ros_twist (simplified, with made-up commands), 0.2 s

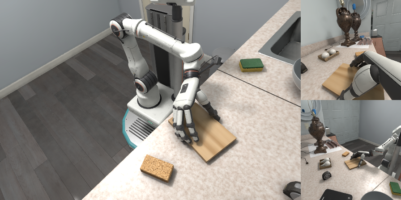R 248 487 31, 20 67 -72, 98 -13 14, 127, tips 27 -8 178, 30 132 180, 7 148 177, -19 153 171, -40 149 144. Camera 624 625 671, -44 -48 -76, -63 77 -12

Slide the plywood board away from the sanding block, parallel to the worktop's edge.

twist: {linear: {x: -0.067, y: 0.004, z: 0.001}, angular: {x: 0.00, y: 0.01, z: 0.68}}
gripper: {position: 0.111}
thumb: {thumb_x: -0.001, thumb_y: 0.005, thumb_z: 0.000}
index: {index_x: 0.000, index_y: -0.007, index_z: 0.002}
middle: {middle_x: 0.002, middle_y: -0.007, middle_z: -0.001}
ring: {ring_x: 0.000, ring_y: 0.000, ring_z: 0.000}
little: {little_x: 0.000, little_y: 0.003, little_z: -0.005}
